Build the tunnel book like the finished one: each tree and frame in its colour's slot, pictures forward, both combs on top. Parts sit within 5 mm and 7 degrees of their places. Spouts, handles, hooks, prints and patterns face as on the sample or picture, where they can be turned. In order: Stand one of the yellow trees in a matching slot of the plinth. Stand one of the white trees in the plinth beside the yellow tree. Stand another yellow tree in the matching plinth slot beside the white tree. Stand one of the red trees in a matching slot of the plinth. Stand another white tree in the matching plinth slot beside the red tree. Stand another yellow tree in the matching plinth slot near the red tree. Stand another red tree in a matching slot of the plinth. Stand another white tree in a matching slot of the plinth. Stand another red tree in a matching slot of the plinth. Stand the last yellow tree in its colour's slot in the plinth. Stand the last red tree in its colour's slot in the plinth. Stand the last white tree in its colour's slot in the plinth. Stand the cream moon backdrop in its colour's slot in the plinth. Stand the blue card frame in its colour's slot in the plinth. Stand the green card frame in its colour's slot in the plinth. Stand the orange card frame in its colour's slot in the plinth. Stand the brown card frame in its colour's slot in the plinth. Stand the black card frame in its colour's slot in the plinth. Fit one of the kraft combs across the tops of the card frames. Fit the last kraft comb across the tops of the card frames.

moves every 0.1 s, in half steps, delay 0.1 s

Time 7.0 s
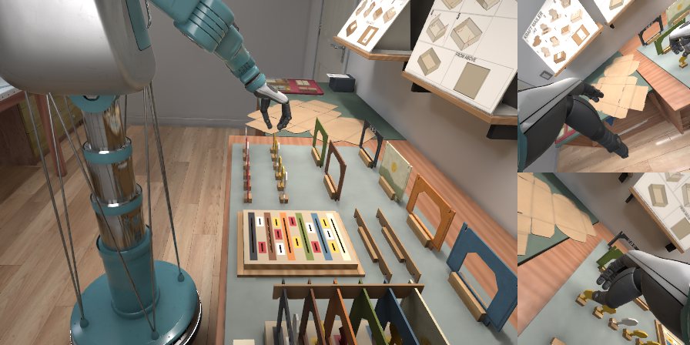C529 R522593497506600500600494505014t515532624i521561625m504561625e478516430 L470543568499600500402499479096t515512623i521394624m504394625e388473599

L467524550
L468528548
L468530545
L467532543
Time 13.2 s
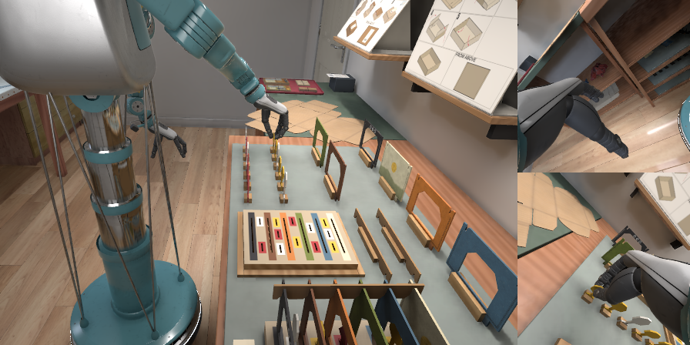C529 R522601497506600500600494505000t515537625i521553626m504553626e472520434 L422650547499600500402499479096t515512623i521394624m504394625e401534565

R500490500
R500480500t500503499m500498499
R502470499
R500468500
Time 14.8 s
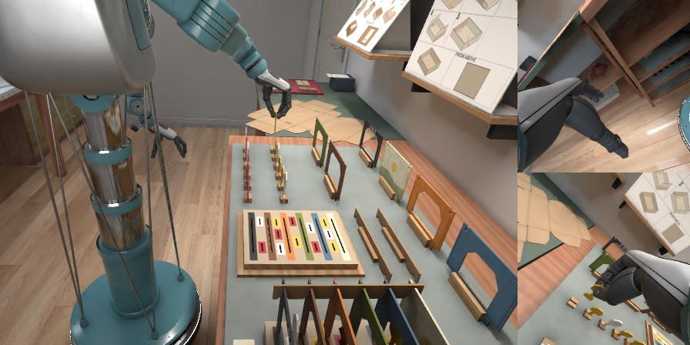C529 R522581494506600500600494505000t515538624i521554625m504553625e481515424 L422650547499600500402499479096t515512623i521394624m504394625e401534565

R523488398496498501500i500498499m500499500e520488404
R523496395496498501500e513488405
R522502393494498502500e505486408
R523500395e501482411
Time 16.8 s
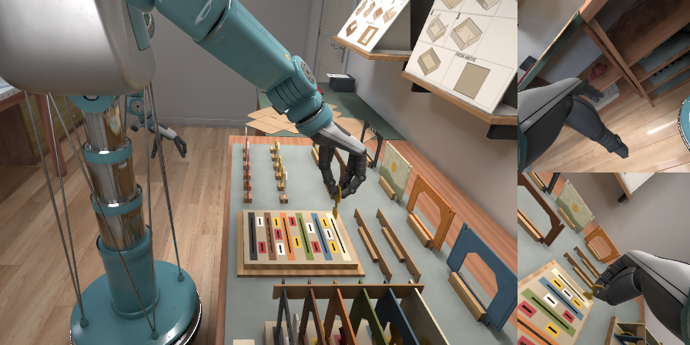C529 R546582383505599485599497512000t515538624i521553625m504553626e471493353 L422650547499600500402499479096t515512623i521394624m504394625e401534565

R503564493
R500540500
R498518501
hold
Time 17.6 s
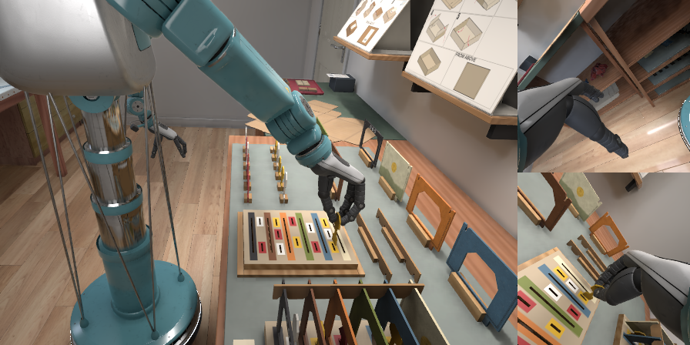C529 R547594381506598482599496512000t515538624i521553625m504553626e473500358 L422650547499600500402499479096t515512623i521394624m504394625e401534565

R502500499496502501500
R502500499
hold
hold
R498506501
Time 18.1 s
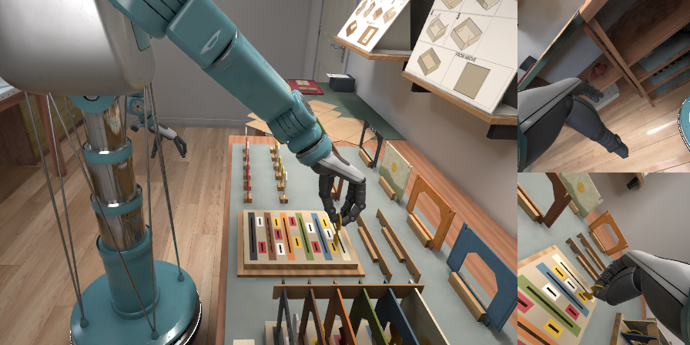C529 R548594381505598479599497511000t515538624i521553625m504553626e473501359 L422650547499600500402499479096t515512623i521394624m504394625e401534565

R498510501
R498512501
R500510500
R501508502
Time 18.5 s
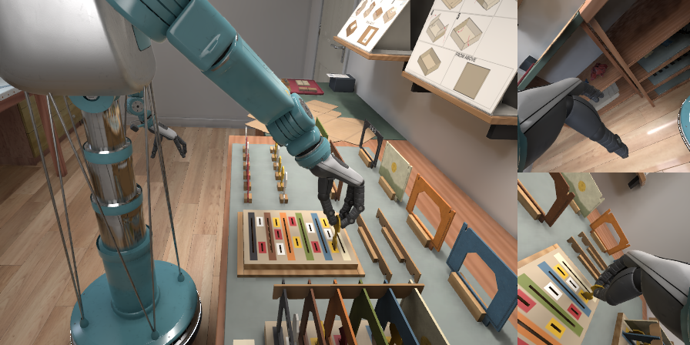C529 R547596381505598479599497510000t515538624i521553625m504553626e473502360 L422650547499600500402499479096t515512623i521394624m504394625e401534565

R500506503503500500500
R500504497510500500500
R501504487517500500500
R500502490513500501500
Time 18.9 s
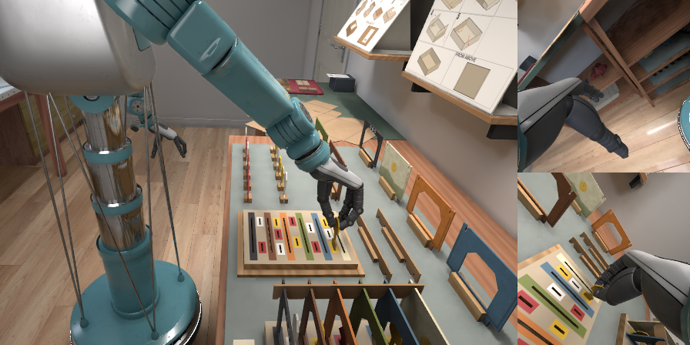C529 R547597381505598482599497511000t515538624i521553625m504553625e473502360 L422650547499600500402499479096t515512623i521394624m504394625e401534565

hold
hold
R500500500
R500500500502500499500
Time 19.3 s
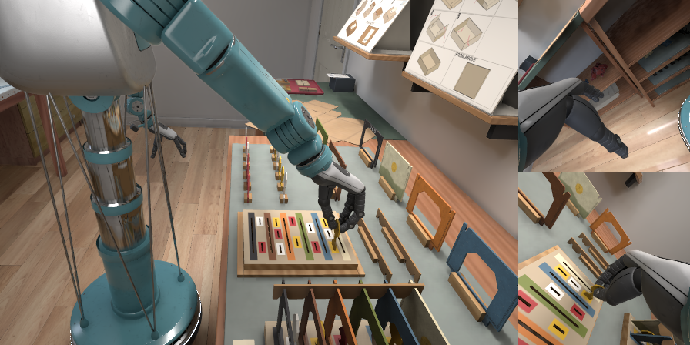C529 R547597380505599487599496510000t515538624i521553625m504553626e472502359 L422650547499600500402499479096t515512623i521394624m504394625e401534565

R499506496504500499500
R501510494507500500500
R501512494508500501500
R501512494508500501500i500499500
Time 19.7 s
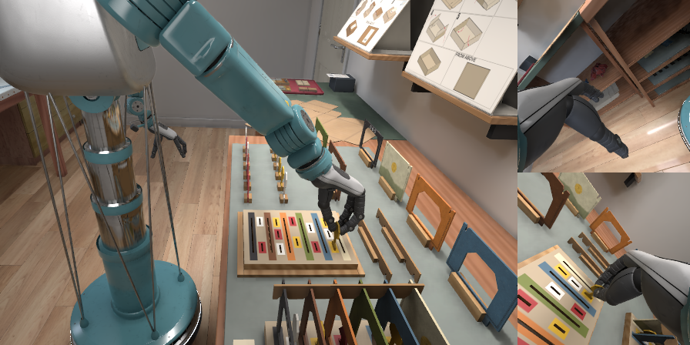C529 R547599380505599490599496510000t515538624i521553625m504553626e472503359 L422650547499600500402499479096t515512623i521394624m504394625e401534565

R501508494506500501500t500501500
Rt500499500i500501500m500501500
Rt500498500m500502500
Rt500498500i500503500m500503500
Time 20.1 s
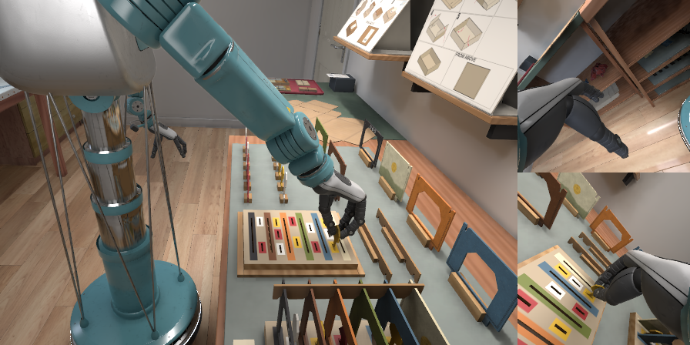C529 R548600379504600495599496510001t515537624i521553625m504553625e472503360 L422650547499600500402499479096t515512623i521394624m504394625e401534565

Rt500497500i500503500m500503500
Rt500495500i500506500m500507500
Rt500497500i500505500
Ri500504500m500505500
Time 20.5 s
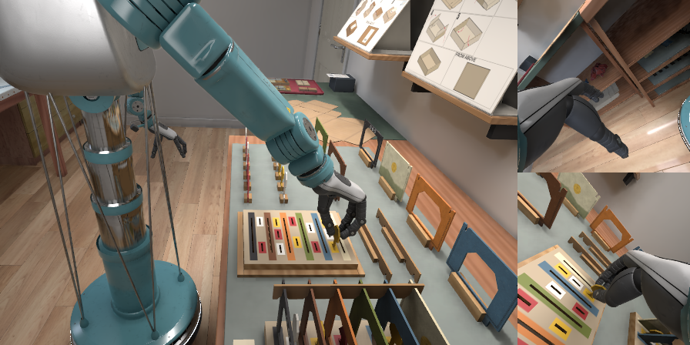C529 R548600379504600494599496510008t515534624i521557625m504557625e472503360 L422650547499600500402499479096t515512623i521394624m504394625e401534565

hold
R500498500
R500488503
R497472507i500501500
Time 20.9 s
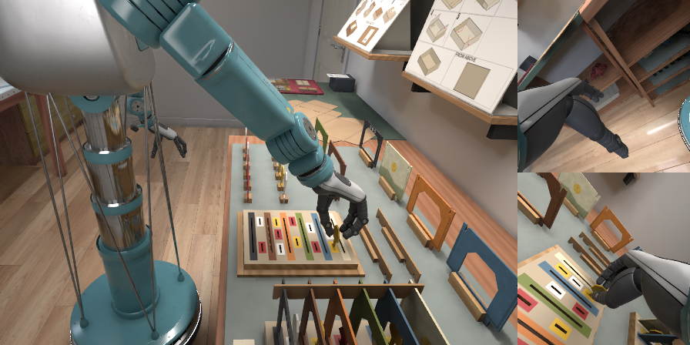C529 R548600379504600494599496510014t515532624i521561625m504562625e472503360 L422650547499600500402499479096t515512623i521394624m504394625e401534565

R490452524
R481442546
R471450573502500499500e496478483
R465466592503502500500
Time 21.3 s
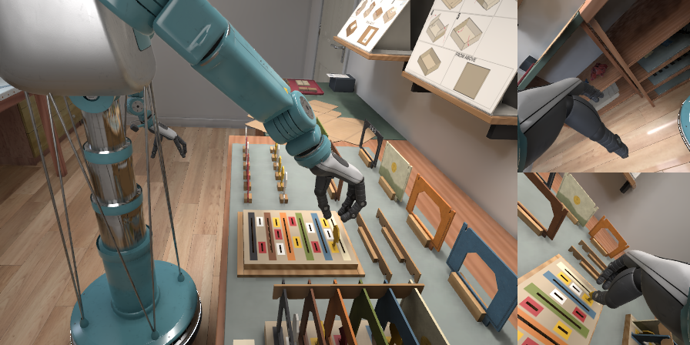C529 R545591384504600494599496510014t515532624i522562625m504562625e471498355 L422650547499600500402499479096t515512623i521394624m504394625e401534565

R459484601503502500500
R458496603
R457500602
R457502602502500499500e518526536
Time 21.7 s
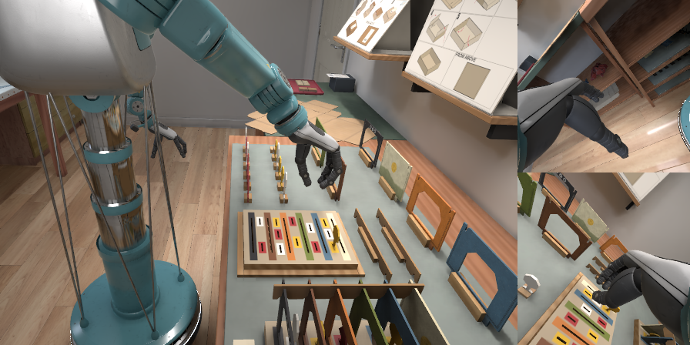C529 R537587405505600496599495509014t515532624i522562625m504562625e471500357 L422650547499600500402499479096t515512623i521394624m504394625e401534565

R458500603502502499500
R460500602503502500500
R457500602
R457500602e519534560
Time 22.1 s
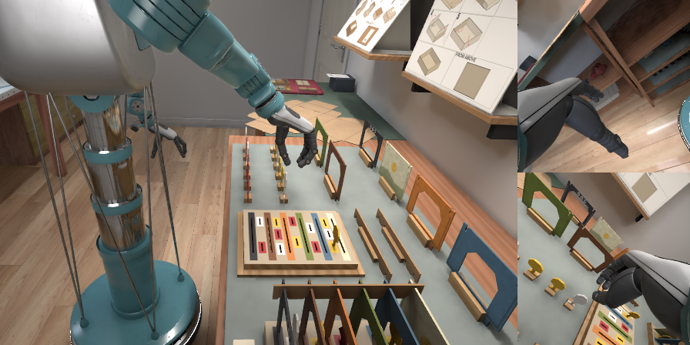C529 R528587426505600497600495508014t515532624i522562625m504562625e475506366 L422650547499600500402499479096t515512623i521394624m504394625e401534565

R460500602502502499500e517534569
R460500602e513534574
R457502602e509534577
R457502602502500499500e506532581
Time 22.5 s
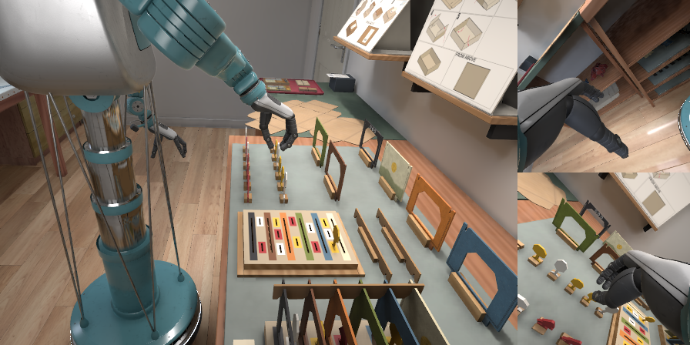C529 R519587448506600498600495507014t515532624i522562625m504562625e478514380 L422650547499600500402499479096t515512623i521394624m504394625e401534565

R457500602e502530585
R460500602503502500500e497526588
R460500602e492524592
R459502601e486520594
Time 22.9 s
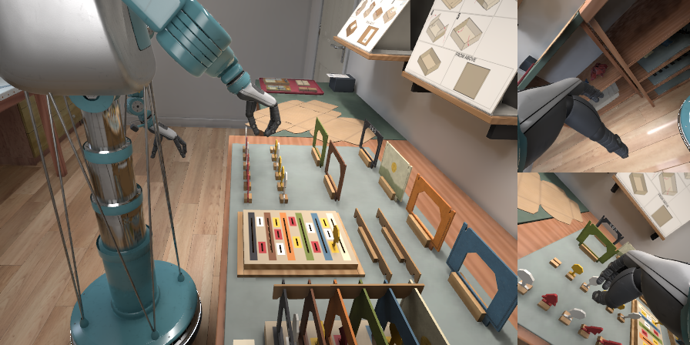C529 R510587470506600499600494506014t515532624i522562625m504562625e479520398 L422650547499600500402499479096t515512623i521394624m504394625e401534565

R460506595e482516592
R464508584502500499500e478512582
R476512559
R487512534
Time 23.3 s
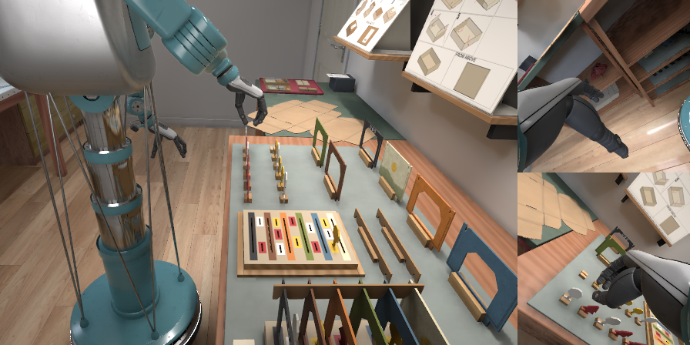C529 R502588490506600500600494505014t515532624i522562625m504562625e475524418 L422650547499600500402499479096t515512623i521394624m504394625e401534565

R495510513
hold
hold
hold
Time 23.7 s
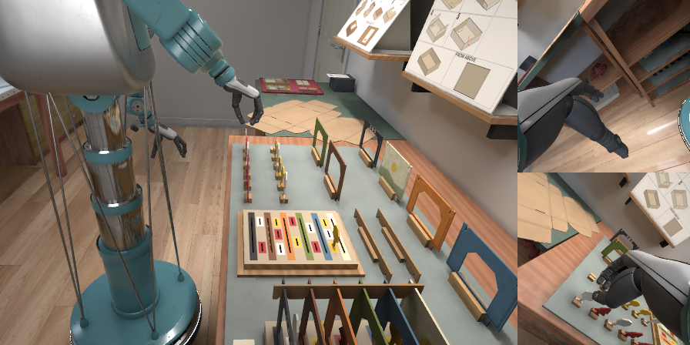C529 R500590495506600500600494505014t515532624i522562625m504562625e473525422 L422650547499600500402499479096t515512623i521394624m504394625e401534565

R498508501
R498518501500502500500
R498534501
R498542501
R499538498
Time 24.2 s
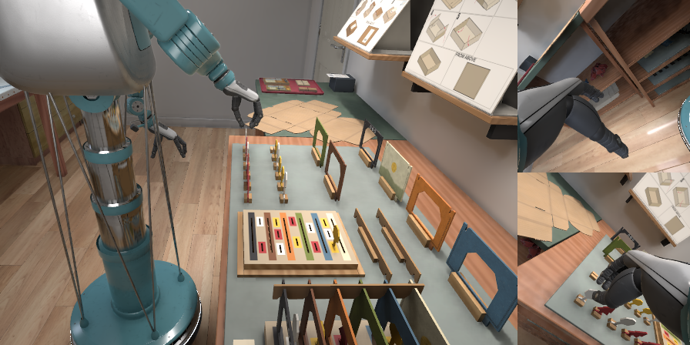C529 R500594495506600500600494505014t515532624i522562625m504562625e471526424 L422650547499600500402499479096t515512623i521394624m504394625e401534565

R500524500
R500512500
hold
hold
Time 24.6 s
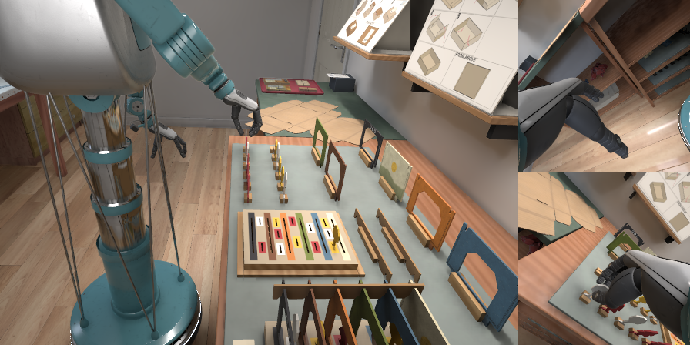C529 R500599495506600500600494505014t515532624i522562625m504562625e468527425 L422650547499600500402499479096t515512623i521394624m504394625e401534565

Rt500502500i500499500m500497500
Rt500504500i500497500m500495500
Rm500495500
Rt500504500i500496500m500494499
Rt500504500i500496500m500494499
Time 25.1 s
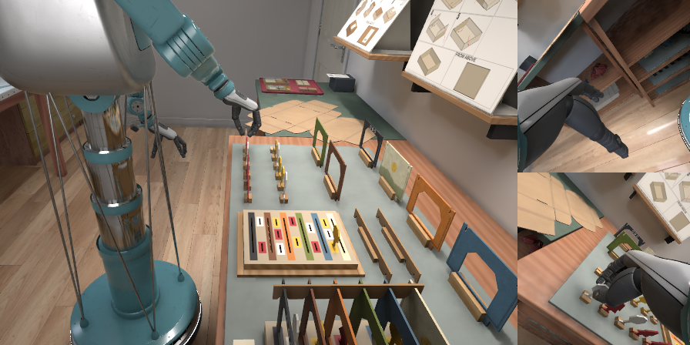C529 R499599495506600500600494505008t515535624i522560625m504558626e468527425 L422650547499600500402499479096t515512623i521394624m504394625e401534565

Ri500496500m500495500
Rt500504500i500496500m500496500
Rt500499500i500496500m500501500
Ri500496500
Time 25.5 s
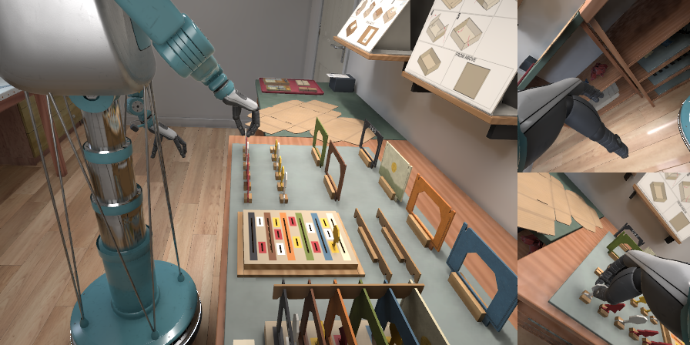C529 R499599495506600500600494505001t515538625i522555625m504553626e468527425 L422650547499600500402499479096t515512623i521394624m504394625e401534565

Rt500503499i499500500m500498499
R500500500t500505499
R500494500
R500486500i500500499
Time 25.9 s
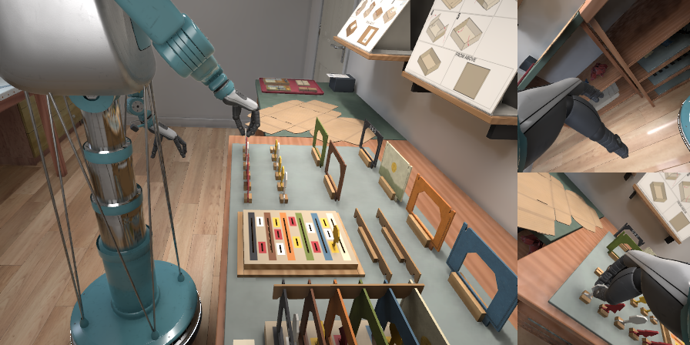C529 R499599495506600500600494505000t515538624i521554625m504553625e468527425 L422650547499600500402499479096t515512623i521394624m504394625e401534565

R500474500t500503499e514490492
R500466500e517488493
R501470502i500499500
R500482500
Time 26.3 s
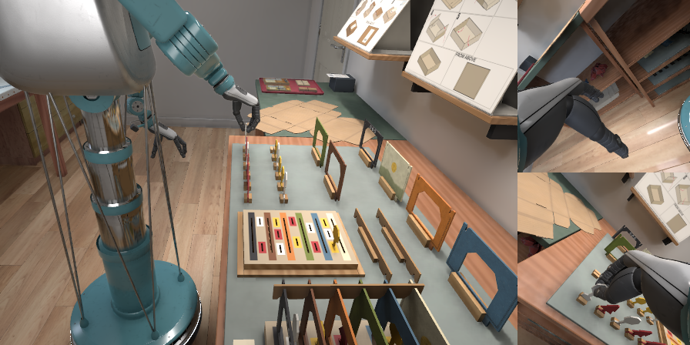C529 R499595495506600500600494505000t515539624i521555625m504553625e471526424 L422650547499600500402499479096t515512623i521394624m504394625e401534565

R500492500
hold
hold
R500486500
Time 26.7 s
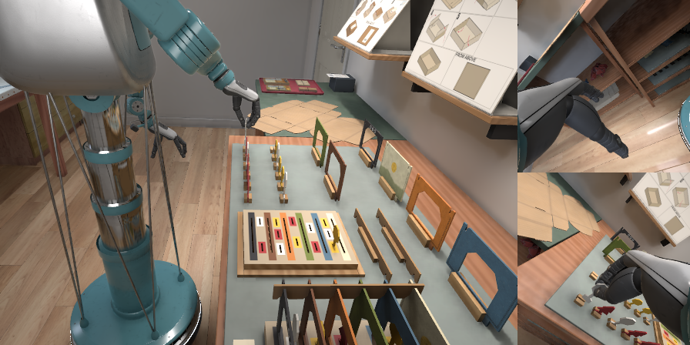C529 R499592495506600500600494505000t515539624i521555625m504552625e472525423 L422650547499600500402499479096t515512623i521394624m504394625e401534565

R500470500
R502444499
R503426490e528478480
R517432461500498500500e535474456
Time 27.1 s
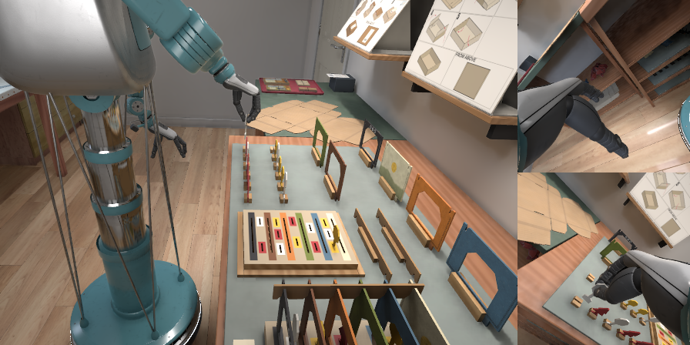C529 R500586495506600500600494505000t515539624i521555625m504552625e473524422 L422650547499600500402499479096t515512623i521394624m504394625e401534565

R532454431497496500500e534476427
R541478409497496500500e525480411
R544492403497496500500e519480406
R545498401497496500500e511478406
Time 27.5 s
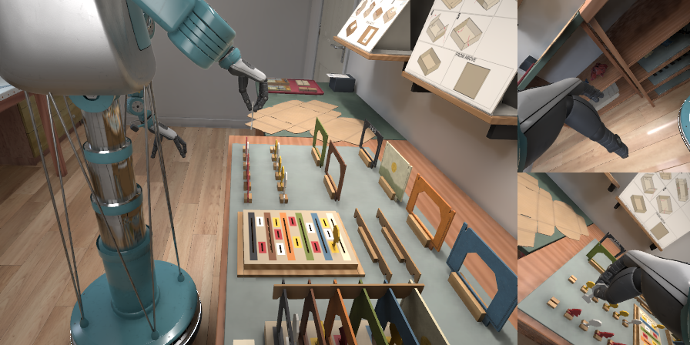C529 R505575482507600499600493507000t515539624i521555625m504552625e480519408 L422650547499600500402499479096t515512623i521394624m504394625e401534565

R544502403496496501500e505474408
R545502401496496501500e499470410
R545500401497496500500e493468411
R545500401497496500500e488466415
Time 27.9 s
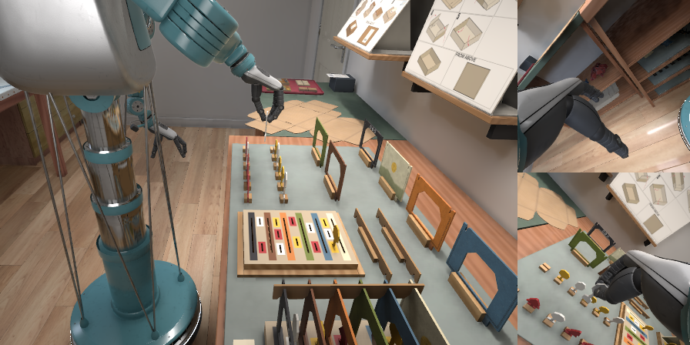C529 R515575461507600497599493510000t515539624i521555625m504552625e482514388 L422650547499600500402499479096t515512623i521394624m504394625e401534565

R544500400497496500500e485464420
R544500400497496500500e482464427
R545500401497496500500e480464433
R545500401497494500500e479462439
